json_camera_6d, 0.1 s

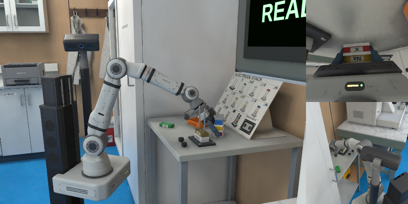R 316 141 1270, 61 79 -5, 34 -20 92, 72. Base. Camera 430, -2 -98 -21
{"arm": {"position": [0.316, 0.141, 1.270], "rotation": [-0.715, 0.578, 0.392, 0.340, -0.203, 0.918], "gripper": 0.072}, "base": [0.000, 0.000, 0.000]}

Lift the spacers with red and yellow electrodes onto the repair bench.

{"arm": {"position": [0.316, 0.142, 1.270], "rotation": [-0.715, 0.578, 0.392, 0.340, -0.203, 0.918], "gripper": 0.092}, "base": [0.000, 0.000, 0.000]}
